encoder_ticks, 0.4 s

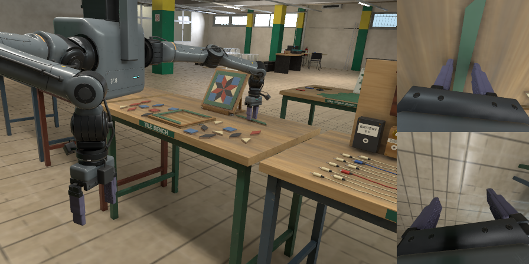R joints -24 100 8 122 -71 0 125, 332 -450 55, 0 0 -100, 0 100 0, 94. L joints 90 63 -126 30 -71 31 -145, 394 764 24, 0 0 -100, -45 -89 0, 40. Torso joints 402. Base. Camera 808 -945 460, -38 87 -30, 91 41 5
1779,3191,2139,3437,1235,2046,3470,94,3073,2768,614,2386,1245,2398,397,40,402,0,0,2048

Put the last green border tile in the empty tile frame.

1778,3191,2139,3437,1236,2045,3469,94,3060,2768,622,2385,1253,2398,401,40,402,0,0,2048
